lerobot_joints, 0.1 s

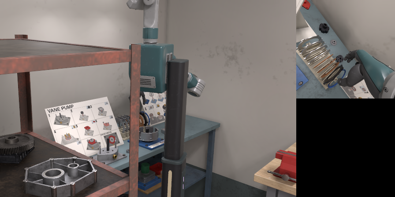R joints -43 39 48 123 58 -73 -7, 282 -450 190, -14 -3 -99, 99 -3 -14, 66, tips 15 6 124, 24 87 125, 6 88 125, -10 40 66, -21 39 60. Torso joints 899. Base. Camera -485 1477 706, 33 -92 -23, -94 -35 3
{"j1.pos": -43.2, "j2.pos": 39.1, "j3.pos": 47.7, "j4.pos": 122.8, "j5.pos": 58.2, "j6.pos": -72.8, "j7.pos": -7.5, "grip.pos": 69, "thumb_x.pos": 15.1, "thumb_y.pos": 6.3, "thumb_z.pos": 124.4, "index_x.pos": 23.8, "index_y.pos": 87.2, "index_z.pos": 125.4, "middle_x.pos": 6.0, "middle_y.pos": 87.6, "middle_z.pos": 125.3, "ring_x.pos": -9.8, "ring_y.pos": 40.0, "ring_z.pos": 65.8, "little_x.pos": -20.7, "little_y.pos": 38.9, "little_z.pos": 59.6, "t1.pos": 898.7, "forward.pos": 0.0, "left.pos": 0.0, "turn_left.pos": 0.0}

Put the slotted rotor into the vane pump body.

{"j1.pos": -40.3, "j2.pos": 44.5, "j3.pos": 43.0, "j4.pos": 119.4, "j5.pos": 63.4, "j6.pos": -72.4, "j7.pos": -13.3, "grip.pos": 69, "thumb_x.pos": 14.7, "thumb_y.pos": 5.6, "thumb_z.pos": 124.4, "index_x.pos": 23.8, "index_y.pos": 87.0, "index_z.pos": 125.1, "middle_x.pos": 6.0, "middle_y.pos": 87.7, "middle_z.pos": 125.3, "ring_x.pos": -9.9, "ring_y.pos": 40.1, "ring_z.pos": 65.7, "little_x.pos": -21.1, "little_y.pos": 38.9, "little_z.pos": 59.8, "t1.pos": 898.7, "forward.pos": 0.0, "left.pos": 0.0, "turn_left.pos": 0.0}
